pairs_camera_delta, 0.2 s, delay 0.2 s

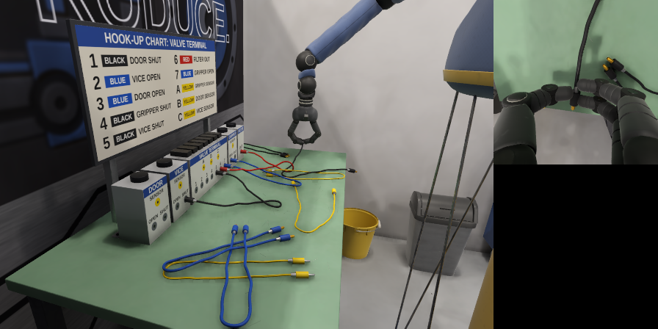R 259 -98 1396, 1 91 41, -98 -7 17, 5, tips 0 -15 158, 15 11 160, -15 14 160. Base. Camera 1287, 0 -94 -33

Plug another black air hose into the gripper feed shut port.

position x=+0 y=-36 z=-9 rotation rx=+0.3 ry=-4.0 rz=-0.7 grip=-5 thumb thumb_x=+0 thumb_y=+20 thumb_z=-13 index index_x=+0 index_y=-18 index_z=-11 middle middle_x=+0 middle_y=-18 middle_z=-10
